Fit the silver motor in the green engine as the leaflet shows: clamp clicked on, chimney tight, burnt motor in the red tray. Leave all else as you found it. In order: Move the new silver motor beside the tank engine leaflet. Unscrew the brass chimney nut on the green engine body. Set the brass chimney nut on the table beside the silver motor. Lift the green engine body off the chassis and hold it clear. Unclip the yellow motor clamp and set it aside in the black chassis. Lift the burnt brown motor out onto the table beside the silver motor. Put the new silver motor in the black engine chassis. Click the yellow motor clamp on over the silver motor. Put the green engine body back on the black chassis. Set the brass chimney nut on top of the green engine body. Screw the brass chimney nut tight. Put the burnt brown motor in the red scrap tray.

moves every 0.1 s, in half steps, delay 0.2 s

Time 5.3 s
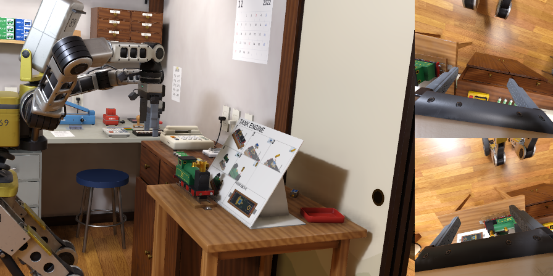C511 R459566651500600500463500593110e414515595 L453591743500600500464500593110e399546789

hold
R500496500 L500496500
R500484500e500484500 L500484500e500484500
R500468500e500466500 L500468500e500466500
R500454500e500456500 L500454500e500456500
R500448500e499454502 L500448500e501454498
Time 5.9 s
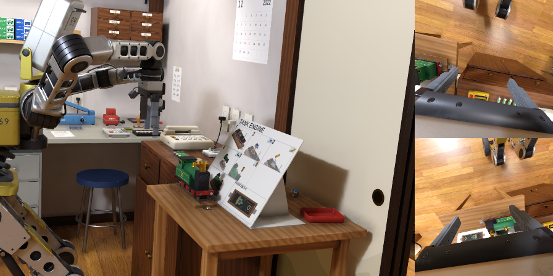C511 R459562651500600500463500593110e414512595 L453587743500600500463500593110e399542789

R500450500e499456502 L500450500e500454500
R500458500e500458500 L500458500e500458500
R500458500e500458500 L500458500e500458500
R500460500e500458500 L500460500e500458500
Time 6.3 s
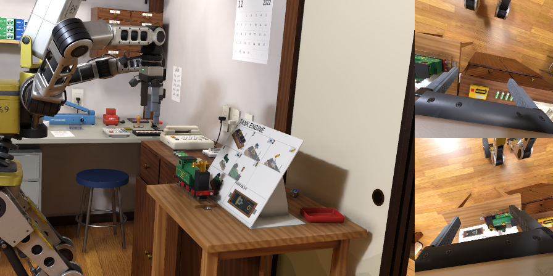C511 R459552651500600500463500593110e414502595 L453576743500600500463500593110e399532789

R500460500e500458500 L500458500e500458500
R500462500e500460500 L500462500e500460500
R500472500e501464498 L500472500e499466502
R500488500e502480496 Le499482502
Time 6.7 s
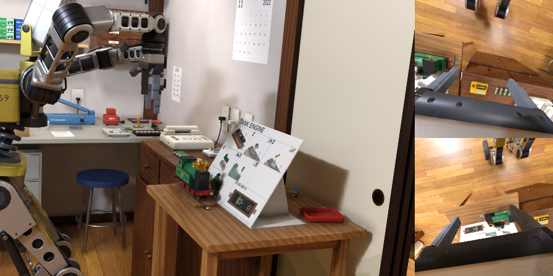C511 R459543651500600500463500593110e414493595 L453567743500600500463500593110e399523789

hold
hold
hold
hold
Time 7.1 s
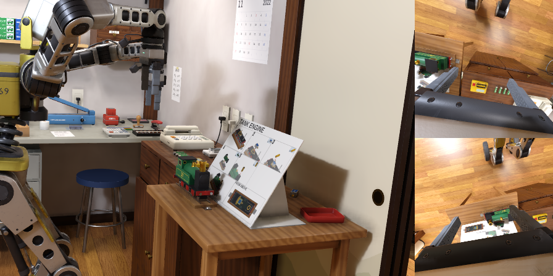C511 R459541651500600500463500593110e414490595 L453566743500600500463500593110e399521789

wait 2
R500498496500502500500
R500498489502506501500
R501498483504510500500
R500498476504512500500e484508482
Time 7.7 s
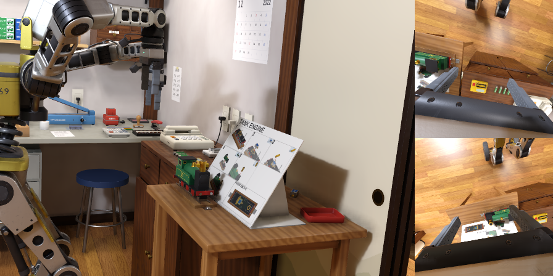C511 R459541650500600501465499594110e413491594 L453566743500600500463500593110e399521789

R500498471504516500500e479506482
R499498469506518501500e481512479
R497500466507520503500e481520474
R496502463507522503500e480524471
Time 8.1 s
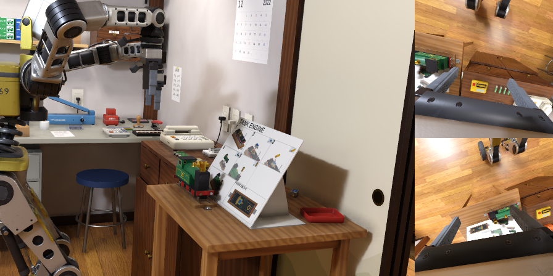C511 R459541644500600505476495597110e409493589 L453566743500600500463500593110e399521789

R495504463509522504500e478528471
R492508464511524505500e477532468
R491512465513524506500e479536469
R492516468514524508500e481540470
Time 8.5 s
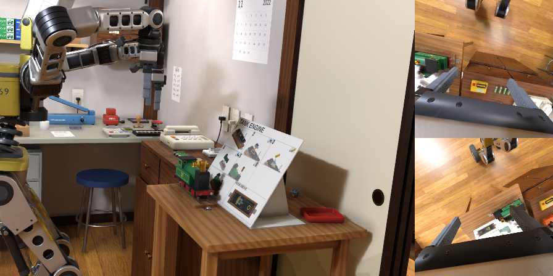C511 R458542636499599513494487599110e405500582 L453566743500600500463500593110e399521789

R490520474515524511500e486546472
R489522480515522511500e490550474
R490526487515518511500e495556476
R489528495516516514500e502556481
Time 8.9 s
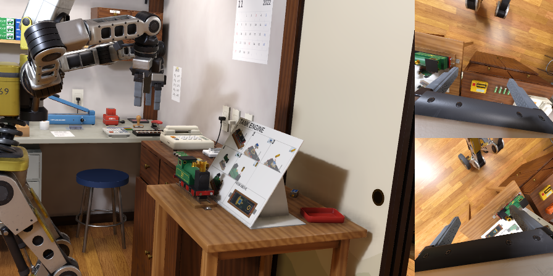C511 R456546630495597525513476596110e401510576 L453566743500600500463500593110e399521789

R489530504515514515500e509560484
R490530513514510517500e517560490
R492528523512508516500e525554498
R494526528510508517500e531552503
